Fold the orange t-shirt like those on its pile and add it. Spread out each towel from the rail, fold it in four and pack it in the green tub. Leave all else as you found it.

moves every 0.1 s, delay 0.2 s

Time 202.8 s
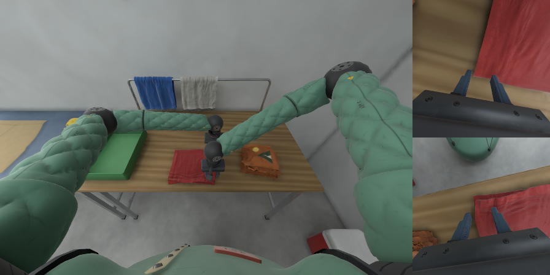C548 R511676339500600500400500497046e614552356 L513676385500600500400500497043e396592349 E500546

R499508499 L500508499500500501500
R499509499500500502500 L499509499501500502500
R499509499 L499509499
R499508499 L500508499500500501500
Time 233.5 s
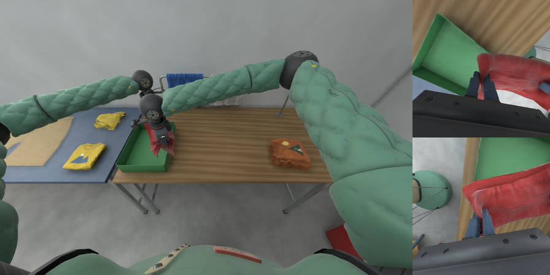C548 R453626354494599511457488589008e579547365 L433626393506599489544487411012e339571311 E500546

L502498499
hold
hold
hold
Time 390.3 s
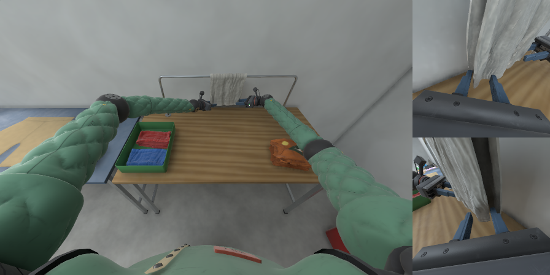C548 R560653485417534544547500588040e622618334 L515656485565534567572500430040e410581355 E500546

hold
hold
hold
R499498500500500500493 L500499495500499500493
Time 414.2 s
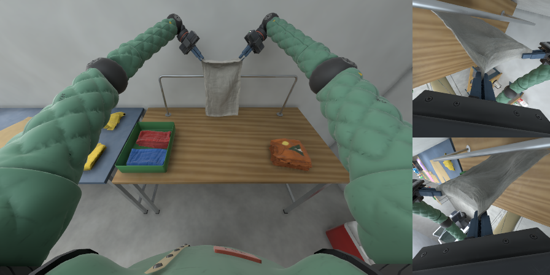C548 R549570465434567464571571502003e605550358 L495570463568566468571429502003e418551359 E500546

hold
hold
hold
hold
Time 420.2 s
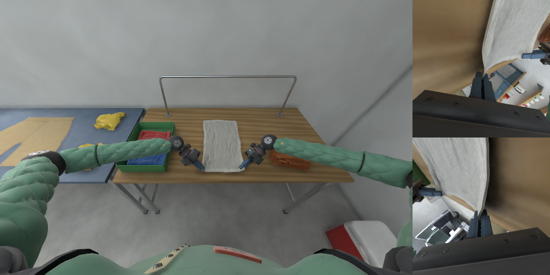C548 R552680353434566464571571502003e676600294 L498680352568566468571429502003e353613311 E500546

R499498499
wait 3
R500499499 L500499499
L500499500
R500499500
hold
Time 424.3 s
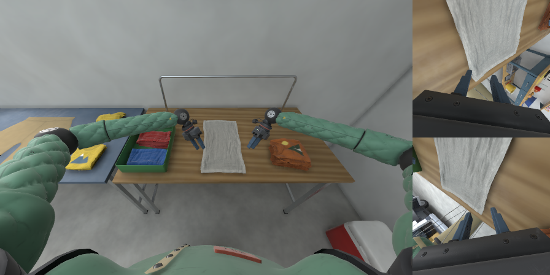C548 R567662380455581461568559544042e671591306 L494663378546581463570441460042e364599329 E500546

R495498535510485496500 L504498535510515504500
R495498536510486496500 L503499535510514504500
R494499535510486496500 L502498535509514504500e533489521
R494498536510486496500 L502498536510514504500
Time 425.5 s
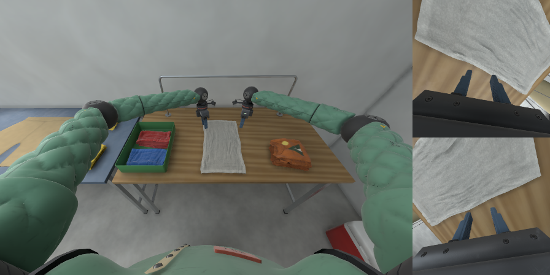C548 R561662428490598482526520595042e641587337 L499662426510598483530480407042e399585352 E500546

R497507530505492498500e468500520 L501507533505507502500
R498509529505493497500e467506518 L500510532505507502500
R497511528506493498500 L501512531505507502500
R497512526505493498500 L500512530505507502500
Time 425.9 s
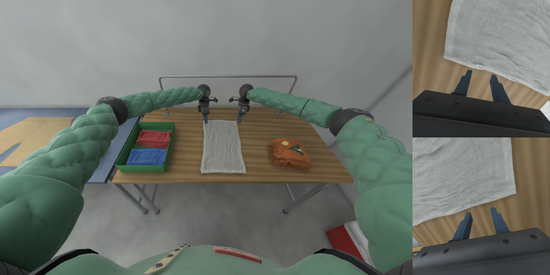C548 R559664442495599490512511599042e632585343 L499664441505599490518489402042e410583355 E500546

R498512523505494498500 L500512527505506501500
R497510519504495498500 L499511523505505501500
R498507514503496499500 L499509517504504501500
R498504509503497499500 L500505511503503501500
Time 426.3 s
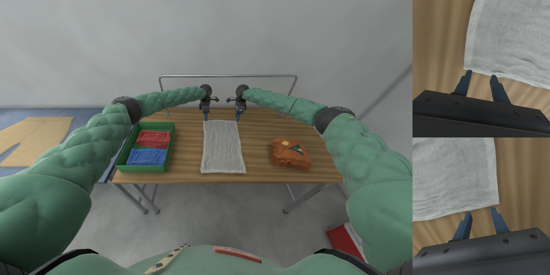C548 R558670453499600496502504600042e623587347 L500670454501600496508496400042e422585357 E500546

R499501504 L499501504
hold
hold
L499498499
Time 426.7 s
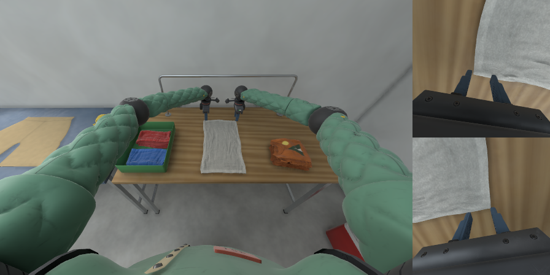C548 R558673458500600500498500600042e619588349 L500673460500600500503500400042e428586358 E500546

R500499499 L499499499
R500502499 L500501499
R499504499 L500504498
R498507498 L499507497
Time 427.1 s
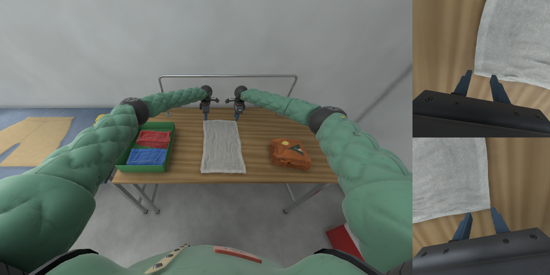C548 R558673458500600500498500600042e619588349 L499673460500600500503500400042e428586358 E500546

R498510498500499500500 L498510497
R499511498 L499510497
R499510498 L499510497500501500500
R499508498 L499509497
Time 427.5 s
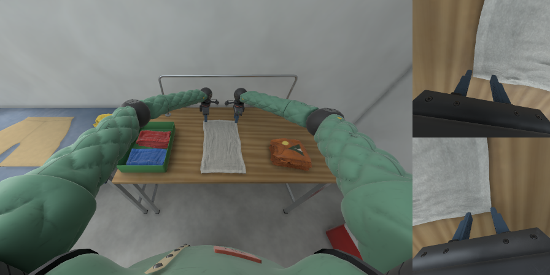C548 R558678458500600500497500600042e617590349 L499678460500600500503500400042e429588358 E500546

R499507499 L499508497
R499505499 L499505497
R499503499 L499503498
R499500499
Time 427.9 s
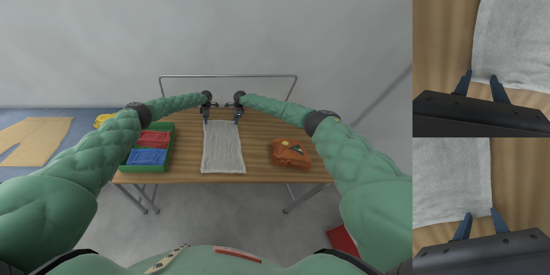C548 R558682458500600500497500600042e616592349 L499682459500600500502500400042e430591357 E500546

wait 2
R499499498 L498499498
R499501498 L498501498
R499503499 L499502499
R499503499 L500502499
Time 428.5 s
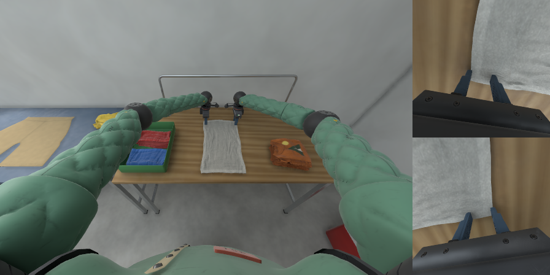C548 R558683458500600500497500600042e616593349 L499683459500600500502500400042e430591357 E500546

R499502498 L499502498
R499502498 L499503498
R499503499 L499504498
R499503499 L499503498
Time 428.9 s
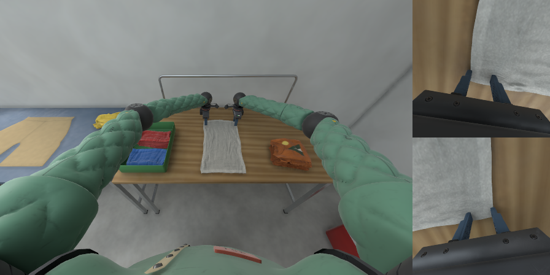C548 R558685458500600500497500600042e615594349 L499684459500600500502500400042e431592357 E500546

hold
hold
R499503498500500501497 L499503498500500499497
L499503497
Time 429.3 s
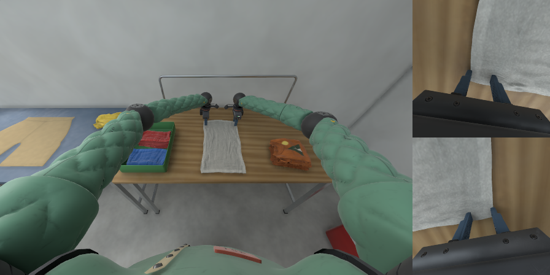C548 R558685459500600500497500600042e614594350 L499685460500600500502500400042e432592358 E500546

R499503497500500500500 L499503496500500500497
R499503496500500499497 L499504496
R499503496 L499503496500500500497
R499502496500500500497 L499503495
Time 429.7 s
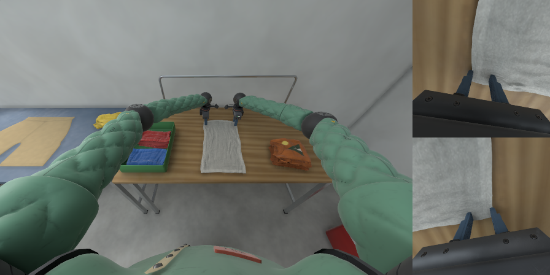C548 R558685459500600500497500600039e615594350 L499685460500600500502500400036e431593357 E500546

R499502496 L499503495500500500497
R500503496500500500497 L499503495
R500502495 L499503495500500500497
R500503495500500500497
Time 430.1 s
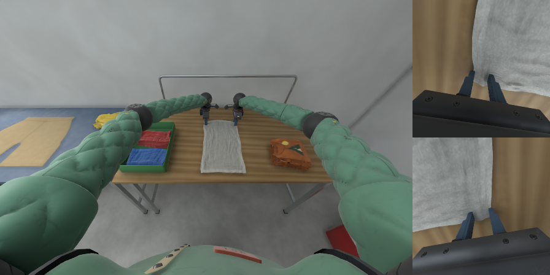C548 R558685458500600500497500600034e615594349 L500685459500600500502500400030e430592357 E500546

R499503496 L498503496500500500497
R499502496500500500497 L499503495
R499503496 L499504495500500500497
R500503496500500500497
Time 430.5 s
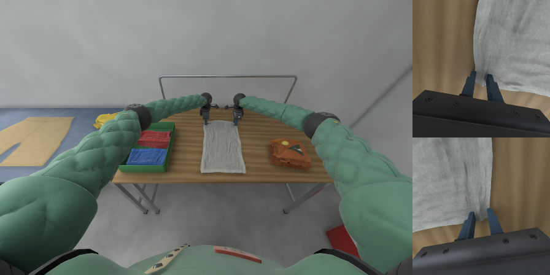C548 R558685457500600500497500600027e617594349 L500685458500600500502500400024e429592357 E500546

L499503496499500500497
R500503498499500500497
L499504497500500500497
R500503498500500500497
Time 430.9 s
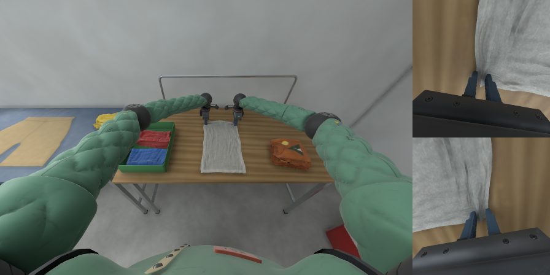C548 R558685457500600501497499600021e617594349 L500685457500600500503500400017e429592357 E500546

L499503498500500500497
R500503498500500500497
L499503498500500500497
R500503498500501499497
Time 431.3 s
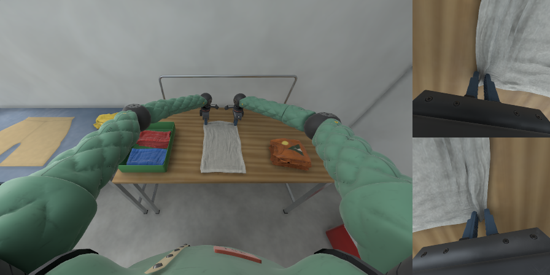C548 R558685457499600500497500600016e617594349 L500685457500600500503500400012e429592357 E500546

hold
R500502498500500500496 L499503498500500500497
R500502497 L499503497500500500497
R500502497500500500497 L499503496500500500497
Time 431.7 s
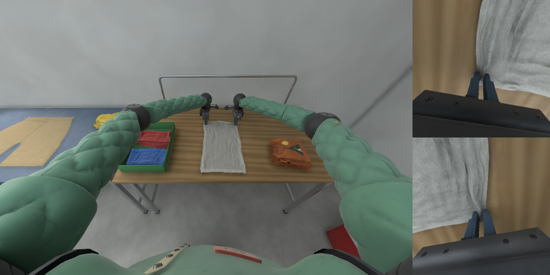C548 R558685456500600500498500600011e617594349 L500685457500600500503500400010e429592357 E500546

R500502496 L499502495
hold
hold
R500501497
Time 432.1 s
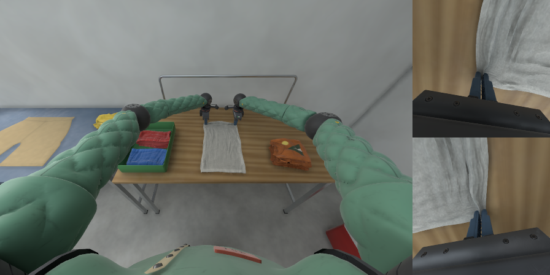C548 R558685456500600500497500600004e618594348 L500685457501600500503500400004e427592357 E500546

R500501497500500500504 L499502497500500500504
hold
hold
hold
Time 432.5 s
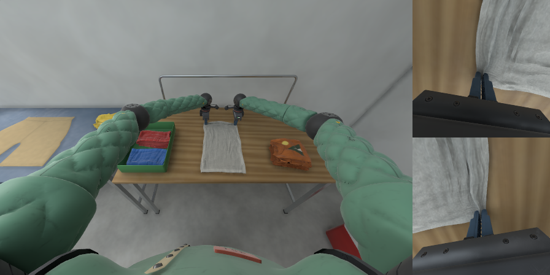C548 R558685455499600500497499600004e619594348 L500685456501600501503501400004e427592357 E500546

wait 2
R500499497 L498500496
R500495495 L498497494
R499490493 L498492492
R498485491 L498487490
R499481488 L498482489
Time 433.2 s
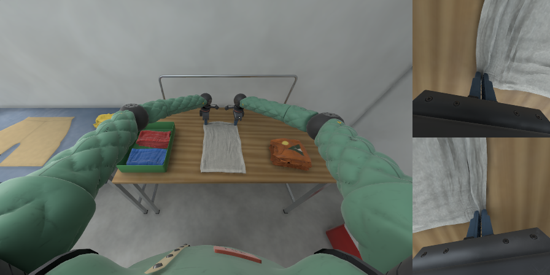C548 R558684454499600500497500600005e620594347 L499684455501600500503500400005e426592356 E500546

R499480487 L498480488
R498479486 L498479486
R498477485 L498479484
R498475483 L497476483
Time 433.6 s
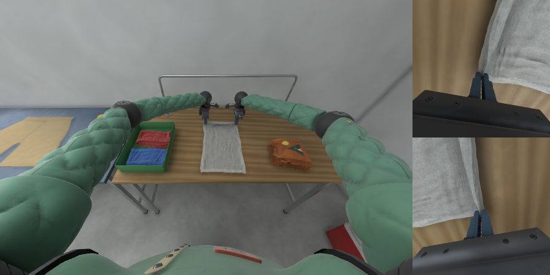C548 R557678450500600501497499600005e625591345 L499678451500600501503501400004e419588356 E500546

R497474481 L498473481
R498473479 L497473479
R498472478 L497473477
R497472477 L497472477500500500500
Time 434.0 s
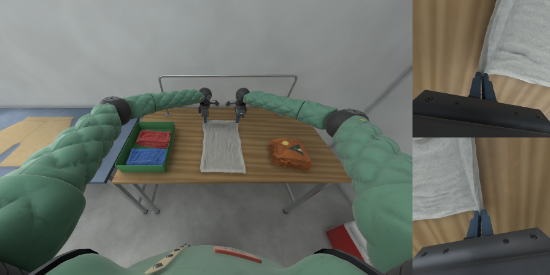C548 R557668443500600501497499600005e633586342 L499668444500600501503501400004e410583355 E500546

R497473476500500500500 L498473477
R497473475501500500500 L498473475501501500500
R497473475501500500500 L497473474
R497476473501500500500 L497476473501500500500
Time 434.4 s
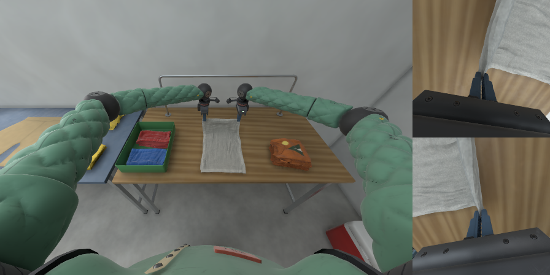C548 R556656433500600501497499600005e641581339 L498657434500600501503501400004e401577354 E500546

R497479471501500500500 L496479472
R496481469502500500500 L496481470501500500500
R496482468502500500500 L496483468502500500500
R496486467502500500500 L496486467503500500500
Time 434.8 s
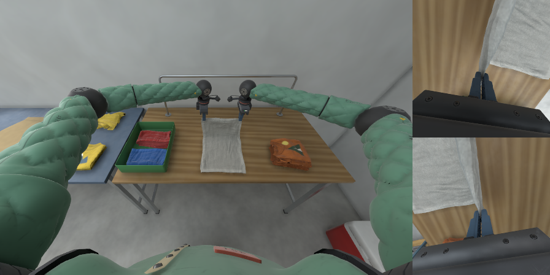C548 R556646422499600503497497600005e649577334 L497646423500600504502504400004e392572352 E500546

R496489466503500500500e510497491 L497489465503500500500
R498496465503500500500e511500489 L498497465503500500500
R499503466503500500500e510504489 L499504466503500500500
R500511466503500500500e510508488 L499510466503500500500
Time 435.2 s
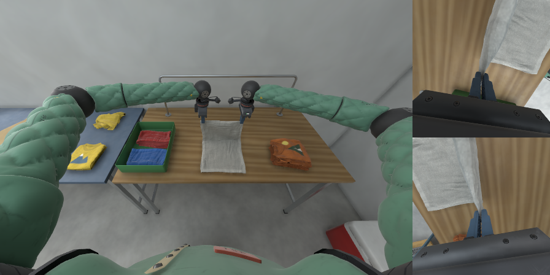C548 R555640408499600508497492600005e656575328 L496641409500600508502508400004e383569348 E500546

R500514468504500500500e509510488 L499513468503500500500
R499515470504500500500e508509489 L499516470503500500500
R499516472503500500500 L499517472503500500500
R499518474503500500500 L499518474503500500500
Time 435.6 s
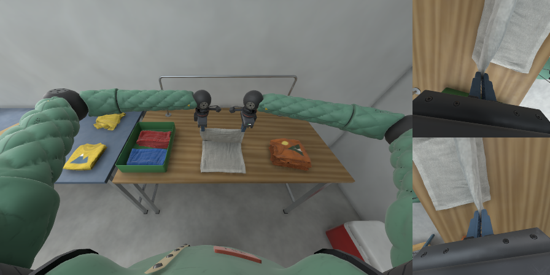C548 R555645394499599513497487599004e663577321 L497645395500599513502513401004e379571346 E500546

R499521475503500500500 L499520475504500500500
R499521478503500500500 L500521477504500500500
R499521479503500500500 L500521479503500500500e503513499
R499520479504500500500 L500521479503500500500
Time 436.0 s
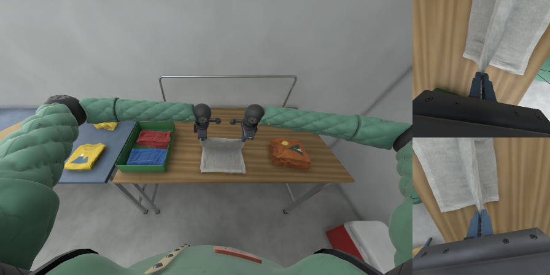C548 R555653383499598518497482598004e667580316 L497654384500598518502518402004e376576344 E500546

R500519481504500500500 L499519480503500500500
R500517482 L499518482503500500500
R499517482502500500500 L499518483503500500500
R498516483503500500500 L499516483
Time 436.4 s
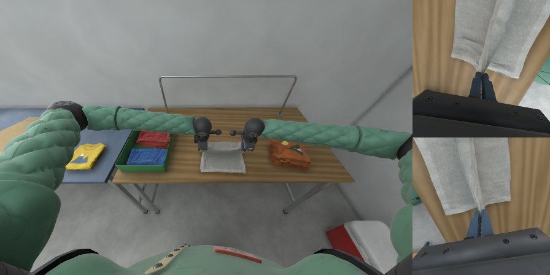C548 R555662374499597523498477597004e669585311 L497663375499597522502522403004e376582343 E500546

R499516484503500500500 L499515484502500500500
R500514486502500500500e499506498 L499515486503500500500
R500514486502500500500 L500514486503500500500
R499512488503500500500 L500512488
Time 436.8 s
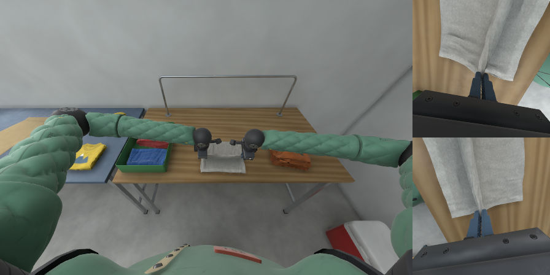C548 R556670367499597526498474597004e671589308 L497671369499597526502526403004e376587341 E500546

R499511488 L499512488502500500500
R500510489502500500500 L499511489
R500509490 L499509491502500499500
R499508492 L499507492e502503500
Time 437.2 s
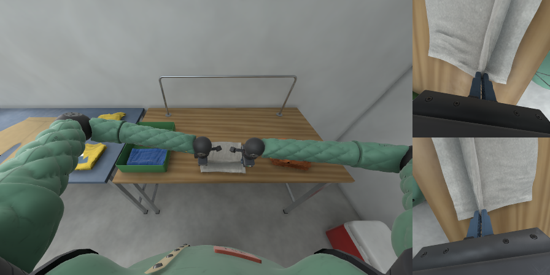C548 R556676362499596529498471596004e671592306 L497677363499596529502529404004e376592340 E500546

R498506493501500499500 L499506493501500500500e503503501
R499504495 L500504495
R499502497501500500500 L499503496
R499500498
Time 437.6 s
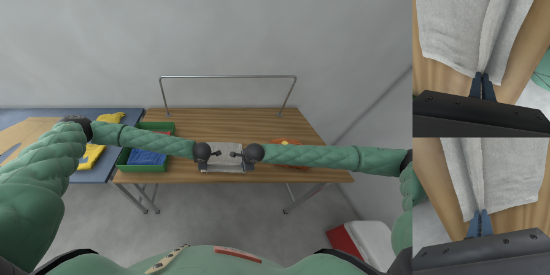C548 R556680359499595530498470595004e671594305 L497681360500595530502530405004e377594340 E500546

L499499498
hold
hold
R500498500500500500518 L499499499500500500518
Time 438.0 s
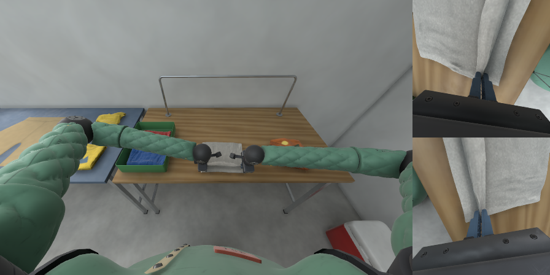C548 R556681358499595531498469595005e672595304 L497682359499595531502531405004e377595340 E500546

hold
R499499499
hold
hold
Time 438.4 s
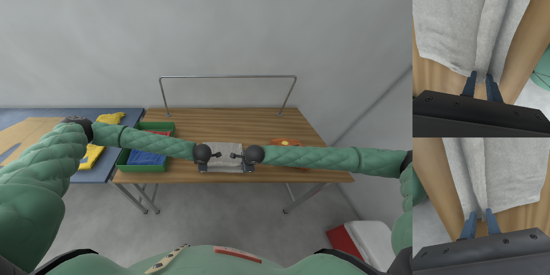C548 R556681358499595531498469595023e672594304 L497682359499595530502530405022e377595340 E500546

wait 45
R499498499 L499498499
R499495498499500500500 L499495498
R499491496498500500500 L500492496498500500500
R499488495496500499500 L500488496496500500500
R500486496495500499500 L499486496495500500500
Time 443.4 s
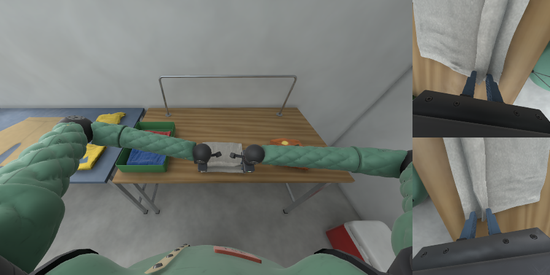C548 R556680358499595530498470595023e672594304 L497680359499595530502530405022e376594340 E500546

R499483498493500500500 L499483498494500500500
R499483499492500500500 L499482500493500500500
R499485502492500499500 L499486502492500500500
R499489504491500500500e493491513 L499490504491500500500
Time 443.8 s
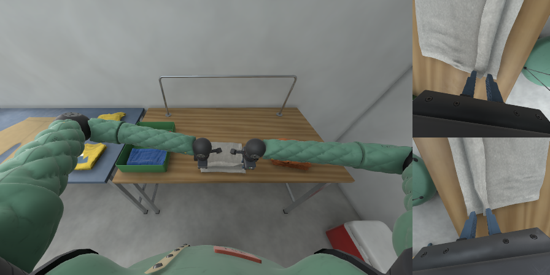C548 R556674357499598521498479598023e672591305 L498674358499598522502522403022e376591340 E500546

R499494508491500500500 L499494508490500500500
R499497512491500500500 L499497512490500500500
R499498514491500500500 L499498514492500499500
R499498516492500500500 L499498516493500499500
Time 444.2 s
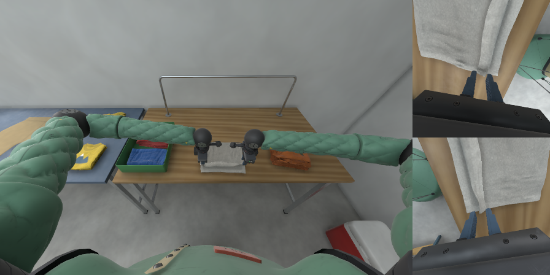C548 R556671360500600508497492600023e670588309 L497671361499600508502508400022e376588341 E500546

R499499513494500500500 L499499513494500500500
R499498509497500499500 L500498509496500500500
R499498504499500499500
R499498500
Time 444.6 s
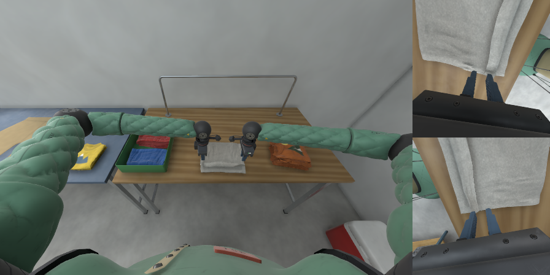C548 R556671366500600497497503600023e667587314 L497671367500600497502497400022e377588342 E500546

L499499499
hold
hold
L499499499
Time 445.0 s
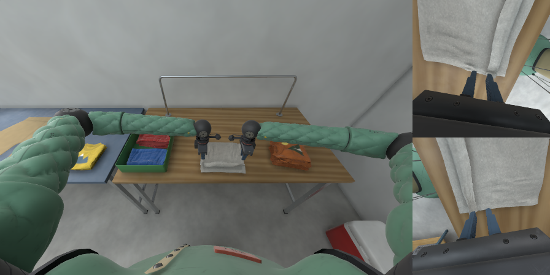C548 R556671367500600497497503600023e666587315 L497671368500600497502497400022e377587342 E500546

R499499500
hold
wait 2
R500500499500500500484 L501500499500499500484
R500502499 L502502499
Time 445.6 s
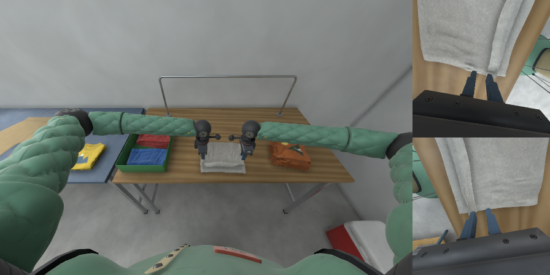C548 R556671367500600497497503600023e666587315 L497671368500600497502497400022e377587342 E500546

R500504499 L501503499
R499505499 L500504499
R499505499 L499506499
R499506499 L499507498e505502502
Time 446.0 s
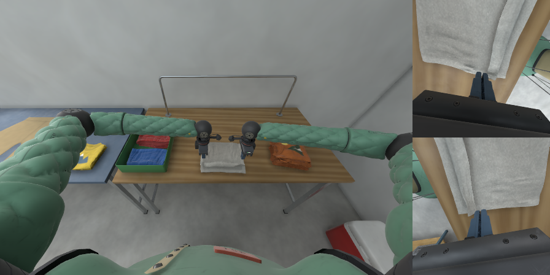C548 R556673367500600497497503600003e666588315 L498673368500600497503497400003e378588342 E500546

R499509499 L499509498e506503502
R499511499 L499510499e506507501
R499511499 L499512499
R499511499 L499512499500500500500
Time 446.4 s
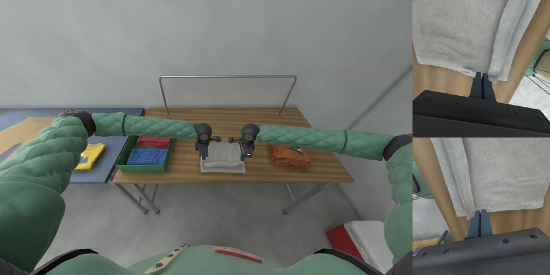C548 R556677367500600496497504600003e665590315 L498677368500600497503497400003e379589343 E500546

R499510499 L499510499
R499508499 L500508499
R499504499
L499500499
